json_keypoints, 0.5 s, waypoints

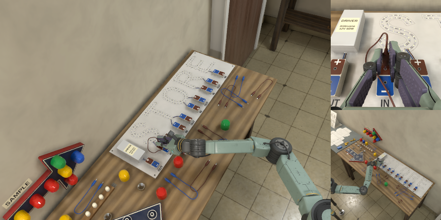R 962 146 868, 82 24 -51, 28 -96 0, 11. Base. Camera 281 558 2102, 52 -36 -78, -65 -76 -8
{"arm": {"points": [863.5, 117.1, 929.1, 958.1, 161.2, 867.8, 966.9, 131.2, 867.8]}, "base": [0.0, 0.0, 0.000]}

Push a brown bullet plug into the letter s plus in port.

{"arm": {"points": [901.0, 128.3, 969.0, 956.5, 159.4, 866.2, 964.6, 131.8, 866.2]}}
